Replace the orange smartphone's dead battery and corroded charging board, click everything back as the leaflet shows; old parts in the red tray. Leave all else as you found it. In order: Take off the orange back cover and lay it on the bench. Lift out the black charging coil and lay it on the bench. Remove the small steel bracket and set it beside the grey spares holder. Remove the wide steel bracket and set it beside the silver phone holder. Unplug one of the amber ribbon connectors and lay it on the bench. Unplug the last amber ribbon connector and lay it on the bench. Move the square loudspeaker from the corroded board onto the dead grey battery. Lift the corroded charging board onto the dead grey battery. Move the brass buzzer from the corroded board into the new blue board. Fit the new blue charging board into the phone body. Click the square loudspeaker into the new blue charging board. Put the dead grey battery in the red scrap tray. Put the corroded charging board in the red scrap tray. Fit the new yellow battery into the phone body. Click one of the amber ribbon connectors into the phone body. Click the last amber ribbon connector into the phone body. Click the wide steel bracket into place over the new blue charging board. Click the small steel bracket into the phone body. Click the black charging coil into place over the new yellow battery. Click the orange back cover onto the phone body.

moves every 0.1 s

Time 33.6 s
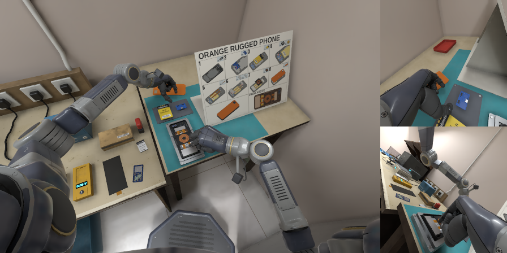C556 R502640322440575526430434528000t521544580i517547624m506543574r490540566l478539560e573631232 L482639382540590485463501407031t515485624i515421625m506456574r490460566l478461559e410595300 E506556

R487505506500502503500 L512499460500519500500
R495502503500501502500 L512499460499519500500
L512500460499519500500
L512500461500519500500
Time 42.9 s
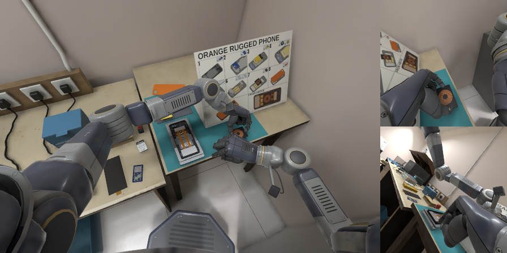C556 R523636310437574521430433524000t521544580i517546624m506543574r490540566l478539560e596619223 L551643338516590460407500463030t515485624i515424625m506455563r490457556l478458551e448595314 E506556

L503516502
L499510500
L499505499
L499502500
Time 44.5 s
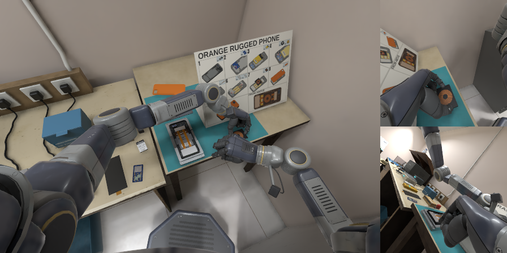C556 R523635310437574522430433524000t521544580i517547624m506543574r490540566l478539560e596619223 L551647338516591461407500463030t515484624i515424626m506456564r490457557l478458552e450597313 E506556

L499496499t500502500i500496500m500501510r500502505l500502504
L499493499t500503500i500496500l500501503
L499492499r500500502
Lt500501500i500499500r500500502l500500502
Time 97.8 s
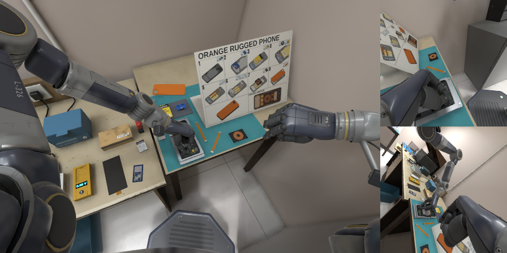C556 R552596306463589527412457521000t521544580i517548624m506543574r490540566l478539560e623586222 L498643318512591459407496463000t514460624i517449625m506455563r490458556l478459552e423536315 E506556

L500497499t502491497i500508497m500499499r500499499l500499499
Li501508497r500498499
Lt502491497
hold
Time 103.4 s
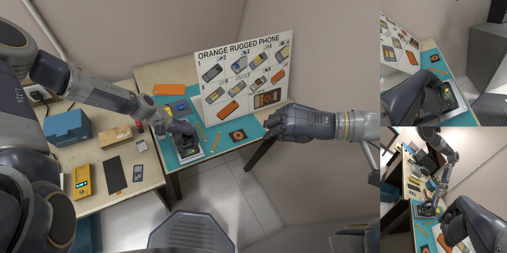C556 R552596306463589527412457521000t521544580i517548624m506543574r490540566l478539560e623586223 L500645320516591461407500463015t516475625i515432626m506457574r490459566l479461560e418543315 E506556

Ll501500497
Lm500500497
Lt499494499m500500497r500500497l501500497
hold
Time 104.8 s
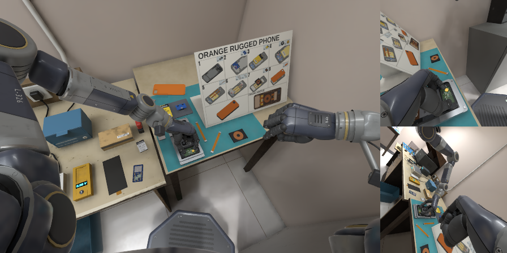C556 R553596306463589527412457521000t521544580i517548624m506543574r490540566l478539560e623586223 L500645320516591461407501463016t517474624i515431625m506455563r490457556l478458551e418543315 E506556

L499500499
L499499499
L499498499
L500497499t500493498i501507498
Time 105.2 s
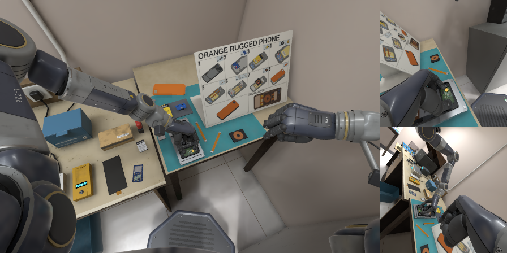C556 R552596306463589527412457521000t521544580i517548624m506543574r490540566l478539560e623586222 L500644320516591461407501463016t515474625i515431625m506455563r490457556l478458551e418542315 E506556

L500496499t500496499i501505499m500500501r500500501l501501501
L499495499i500505499m500500503r500501502l501501502e496499498
L499494501m500501503r500501503l501501503
L498493504m500501503
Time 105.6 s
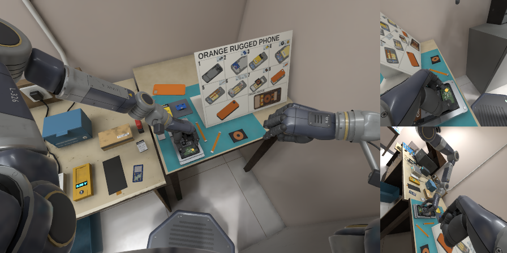C556 R553596306463589527412457521000t521544580i517548624m506543574r490540566l478539560e623586222 L500642321516591461407501463016t515474624i515431625m506456566r490458559l479459553e417542314 E506556

L495493510
L492496518
L490499522
L489500523
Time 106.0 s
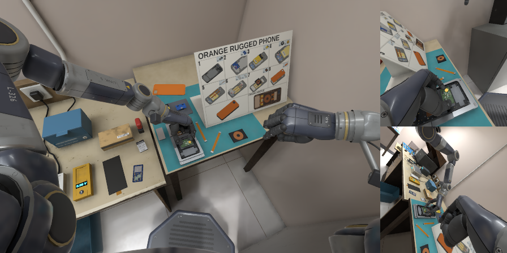C556 R552596306463589527412457521000t521544580i517548624m506543574r490540566l478539560e623586222 L497641328516591461407501463016t515474624i515431625m506456567r490458559l479459554e417541314 E506556

L489500524e498508501
L490500524e496513501
L492502519e494515500
L494505512e497513501
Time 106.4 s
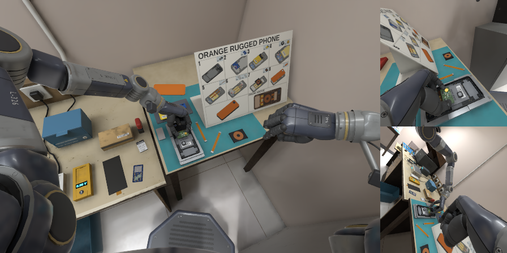C556 R553596306463589527412457521000t521544580i517548624m506543574r490540566l478539560e623586222 L493642338516591461407501463016t515474624i515431625m506456567r490458559l479459554e415545314 E506556

L496506506e498511501
L499505502
L500503500
hold
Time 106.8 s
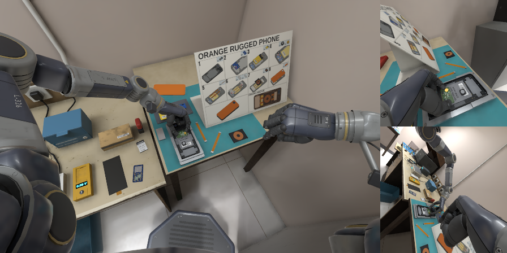C556 R553596306463589527412457521000t521544580i517548624m506543574r490540566l478539560e623586222 L492644340516591461407501463016t516474624i515431625m506456567r490458559l479459554e415549314 E506556

L499500499
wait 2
Li501504499m500500502r500501501l500500501
L500499499t500499500i501502500r500501503l500500502
L500498499t499502500i500499500m500500502r500501505
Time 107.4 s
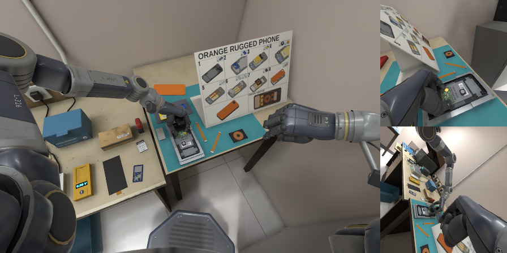C556 R553596306463589527412457521000t521544580i517548624m506543574r490540566l478539560e623586222 L492644340516591461407501463016t516474624i515431625m507457568r490459560l478459555e415548314 E506556

L500496499t500503500i500498500m500500502r500501505l501502503
L500494500501500500500t499503500m500500502r500501503l501502503
L500492501502501500500t500502500m500500502r500500502l500501503
L501494501506502502500m500500502
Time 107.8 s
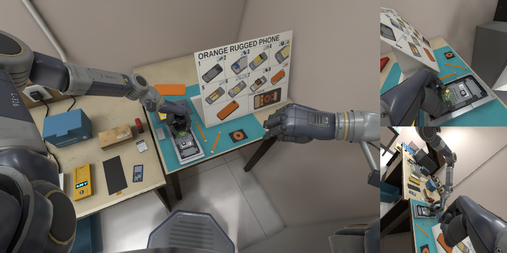C556 R553596306463589527412457521000t521544580i517548624m506543574r490540566l478539560e623586222 L493642340516591462407501463019t515477624i515429625m507457570r490460565l479461558e414547314 E506556

L501497500509504503500m500500502
L502498500512505503500m500500502
L503498502514505504500m500500502
L503497503514506504500m500500502
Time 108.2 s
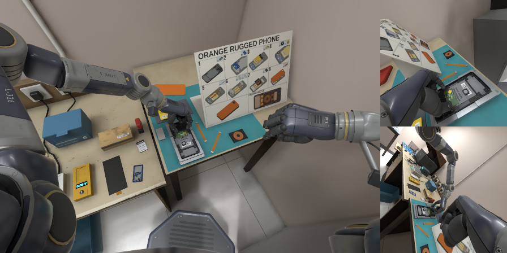C556 R553596306463589527412457521000t521544580i517548624m506543574r490540566l478539560e623586222 L493641341509597478405502470020t515477624i515429625m507457573r490460566l478461559e416542314 E506556

L503498502514506504500
L503499501513505504500
L502498501510504503500
L501498501507503502500
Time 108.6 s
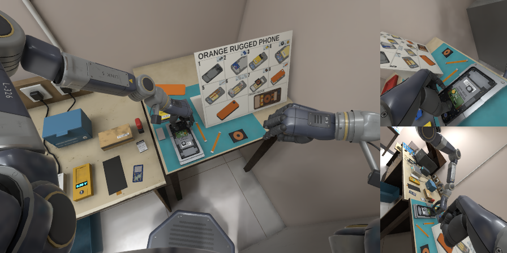C556 R552596306463589527412457521000t521544580i517548624m506543574r490540566l478539560e623586222 L494640343502600496403501478020t515477624i515429625m507457574r490460566l478461559e419537314 E506556

L500499500505502502500
hold
hold
hold
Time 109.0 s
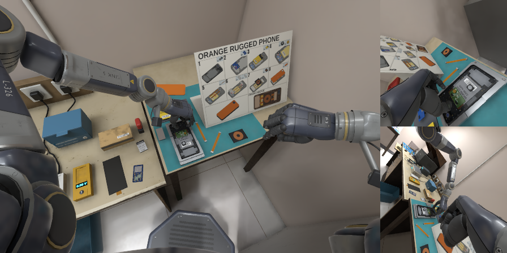C556 R552596306463589527412457521000t521544580i517548624m506543574r490540566l478539560e623586222 L494640344500600500402500480020t515477624i515429625m507457574r490460566l478461559e420535314 E506556

Le494507499
Le488513498
Le488514498
Le488515498
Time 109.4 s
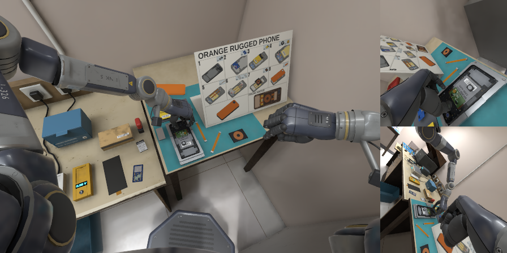C556 R553596306463589527412457521000t521544580i517548624m506543574r490540566l478539560e623586222 L494640344501600500402501479020t515477624i515429625m507457574r490460566l478461559e416539313 E506556

Le488518498
Le487519497
Le487520496
Le486524495
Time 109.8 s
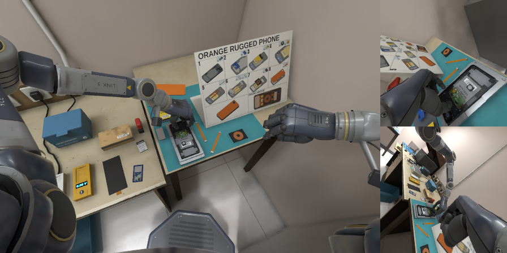C556 R552596306463589527412457521000t521544580i517548624m506543574r490540566l478539560e623586222 L494640344501600500402501479020t515477624i515429625m507457574r490460566l478461559e410547311 E506556

Le486525494
L499494498
L497488496
L492484486e490489491
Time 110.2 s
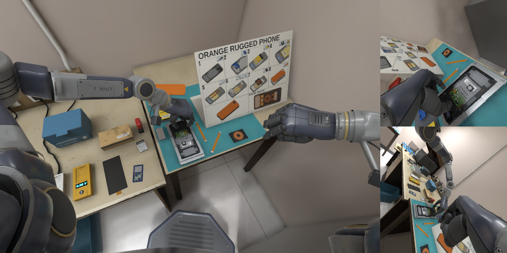C556 R553596306463589527412457521000t521544580i517548624m506543574r490540566l478539560e623586222 L494638343501600500402501479020t515477624i515429625m507457574r490460566l478461559e406551309 E506556

L486484475
L482485470
L482488471
L487491478
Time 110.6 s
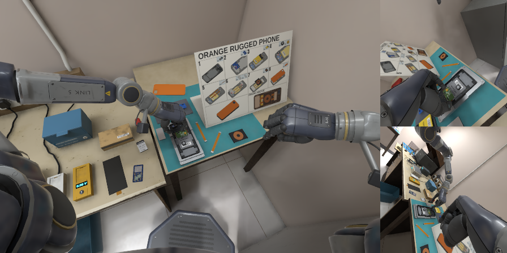C556 R553596306463589527412457521000t521544580i517548624m506543574r490540566l478539560e623586222 L488632333501600500402501479020t515477624i515429625m507457574r490460566l478461559e399543301 E506556

L492494485e490499489
L496497492
hold
hold
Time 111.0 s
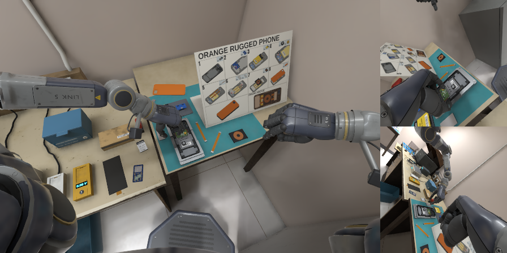C556 R553596306463589527412457521000t521544580i517548624m506543574r490540566l478539560e623586223 L485630328501600500402501479020t515477624i515429625m507457574r490460566l478461559e396543298 E506556

L500499499
hold
L501499499501500499500
L504497500501501497500
L508495500501501495500e499506500
